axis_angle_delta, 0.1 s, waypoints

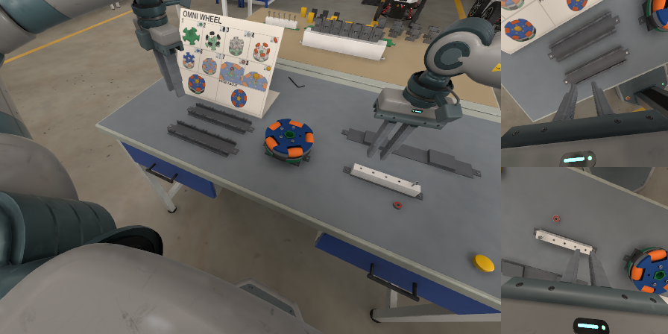R 588 -102 117, 0 0 -100, -18 98 0, 22. L 510 475 184, 0 0 -100, -30 -95 0, 35. Base. Camera 122 35 526, 54 27 -80, 45 -89 0

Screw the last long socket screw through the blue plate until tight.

right position: 0.7 -7.2 -1.3; rotation: -0.02 -0.01 1.00 25.0
left position: 0.1 0.1 -0.1; rotation: -0.82 0.56 -0.08 0.1
base: 0.0 0.0 0.0
